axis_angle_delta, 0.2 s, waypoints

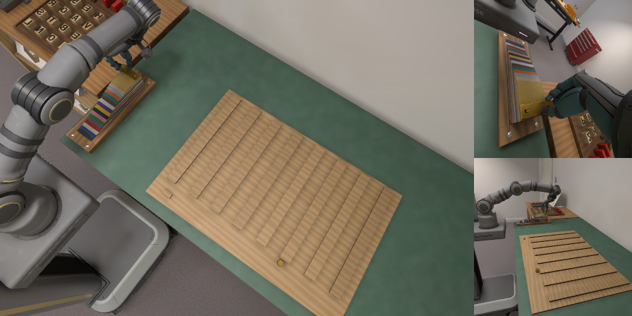R 525 73 947, 0 0 -100, -68 73 0, 11, tips 13 28 105, 18 50 106, 3 52 106. Base. Camera 246 -505 1702, 30 17 -94, 58 -81 4

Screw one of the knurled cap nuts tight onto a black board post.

position: 0.0 0.0 0.0; rotation: -0.08 0.00 1.00 0.3; gripper: 0.0; thumb: 0.0 0.4 -0.1; index: -0.1 -0.3 -0.1; middle: 0.1 -0.1 0.0
base: 0.0 0.0 0.0
